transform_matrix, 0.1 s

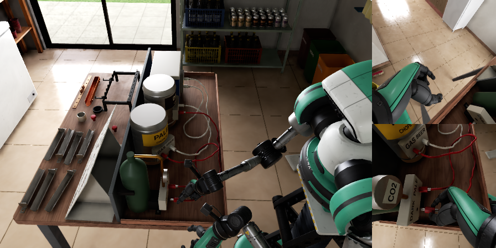R 524 -35 88, 65 27 -71, -19 -85 -50, 5, tips 12 32 124, 16 61 126, 6 45 62, -10 43 56, -22 42 51. L 487 163 163, 53 -51 -68, -33 -86 38, 28, tips 15 -17 125, 15 -76 126, 7 -44 74, -10 -40 66, -21 -39 60. Base. Camera 477 601 1080, 3 -73 -68, -100 -4 0
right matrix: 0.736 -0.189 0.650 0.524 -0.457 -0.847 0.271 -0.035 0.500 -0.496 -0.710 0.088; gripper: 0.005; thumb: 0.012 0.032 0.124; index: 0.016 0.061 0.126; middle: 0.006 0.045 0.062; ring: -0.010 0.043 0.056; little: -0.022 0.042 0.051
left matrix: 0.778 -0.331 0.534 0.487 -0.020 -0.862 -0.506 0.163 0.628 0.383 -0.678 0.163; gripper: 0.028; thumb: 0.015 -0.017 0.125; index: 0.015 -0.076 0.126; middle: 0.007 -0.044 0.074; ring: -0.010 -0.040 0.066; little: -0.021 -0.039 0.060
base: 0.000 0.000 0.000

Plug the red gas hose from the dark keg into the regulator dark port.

right matrix: 0.741 -0.169 0.649 0.534 -0.443 -0.850 0.284 -0.034 0.504 -0.499 -0.705 0.089; gripper: 0.000; thumb: 0.015 0.043 0.121; index: 0.017 0.049 0.122; middle: 0.006 0.045 0.063; ring: -0.010 0.042 0.056; little: -0.021 0.041 0.051
left matrix: 0.778 -0.331 0.533 0.487 -0.020 -0.862 -0.506 0.163 0.627 0.383 -0.678 0.163
